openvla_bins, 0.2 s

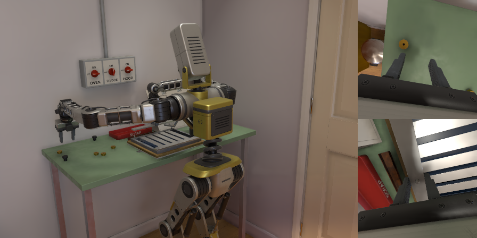R -142 24 1964, 2 96 27, 61 20 -76, 31. L -602 107 1788, -15 85 50, 81 -18 55, 52. Base. Camera 652, -3 -96 -27

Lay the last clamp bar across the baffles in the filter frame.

128 128 128 128 128 128 0 102 139 130 130 112 126 120 128 128 128
